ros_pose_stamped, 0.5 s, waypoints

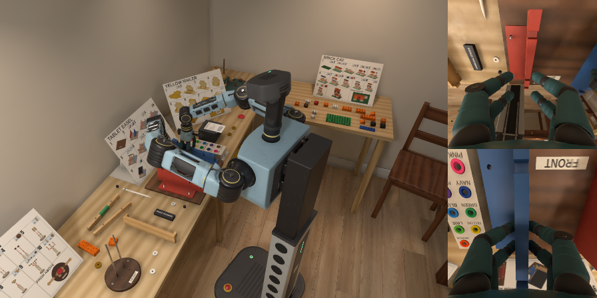R 573 -96 113, -1 0 -100, -28 96 0, 11, tips 19 -14 131, 19 13 130, -19 13 130, -19 -14 131. L 517 84 177, -26 -6 -96, 28 -96 -2, 28, tips 19 22 131, 19 -22 131, -19 -22 131, -19 23 131. Base. Camera -359 868 1212, 45 -63 -64, -80 -60 1
right_pose: {position: {x: 0.5732, y: -0.0956, z: 0.1127}, orientation: {x: 0.142, y: -0.990, z: -0.001, w: 0.006}}
right_gripper: {position: 0.0110}
right_thumb: {thumb_x: 0.0186, thumb_y: -0.0138, thumb_z: 0.1308}
right_index: {index_x: 0.0186, index_y: 0.0134, index_z: 0.1304}
right_middle: {middle_x: -0.0186, middle_y: 0.0134, middle_z: 0.1303}
right_ring: {ring_x: -0.0186, ring_y: -0.0136, ring_z: 0.1305}
left_pose: {position: {x: 0.5175, y: 0.0837, z: 0.1766}, orientation: {x: 0.980, y: 0.143, z: -0.137, w: 0.011}}
left_gripper: {position: 0.0278}
left_thumb: {thumb_x: 0.0185, thumb_y: 0.0221, thumb_z: 0.1307}
left_index: {index_x: 0.0186, index_y: -0.0219, index_z: 0.1309}
left_middle: {middle_x: -0.0186, middle_y: -0.0222, middle_z: 0.1312}
left_ring: {ring_x: -0.0186, ring_y: 0.0226, ring_z: 0.1313}
base: {forward: 0.0000, left: 0.0000, turn_left: 0.000}

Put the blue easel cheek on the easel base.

right_pose: {position: {x: 0.5739, y: -0.0947, z: 0.1092}, orientation: {x: 0.142, y: -0.990, z: -0.001, w: 0.001}}
right_gripper: {position: 0.0000}
right_thumb: {thumb_x: 0.0186, thumb_y: 0.0115, thumb_z: 0.1185}
right_index: {index_x: 0.0186, index_y: -0.0271, index_z: 0.0987}
right_middle: {middle_x: -0.0186, middle_y: -0.0273, middle_z: 0.0986}
right_ring: {ring_x: -0.0186, ring_y: 0.0267, ring_z: 0.1000}
left_pose: {position: {x: 0.4834, y: 0.1233, z: 0.1716}, orientation: {x: 0.980, y: 0.143, z: -0.142, w: 0.009}}
left_thumb: {thumb_x: 0.0185, thumb_y: 0.0227, thumb_z: 0.1307}
left_index: {index_x: 0.0186, index_y: -0.0224, index_z: 0.1309}
left_middle: {middle_x: -0.0186, middle_y: -0.0228, middle_z: 0.1312}
left_ring: {ring_x: -0.0186, ring_y: 0.0225, ring_z: 0.1313}
base: {forward: 0.0000, left: 0.0001, turn_left: 0.000}
